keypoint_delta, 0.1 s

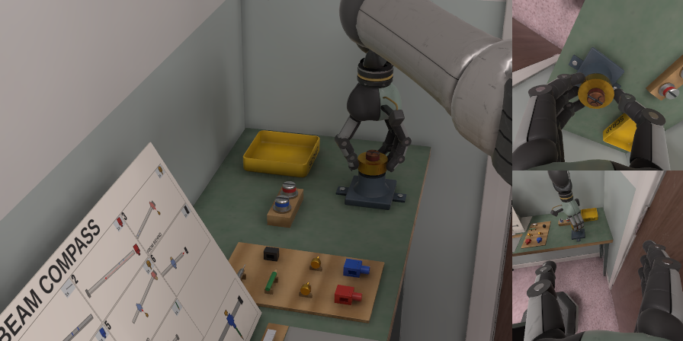R 587 482 1304, -80 50 33, 37 -2 93, 126, tips 0 -75 145, 23 74 147, 0 74 147, -23 74 147. L 186 703 1326, 0 100 0, -97 0 -25, 49, tips 0 32 145, 23 -27 146, 0 -35 147, -23 -25 146. Base. Camera 778, -1 48 88, 100 2 0

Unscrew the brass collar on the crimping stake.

R500500500 L502500497528500481472500520t500488497i500504499m500512498r500500500 B500500500
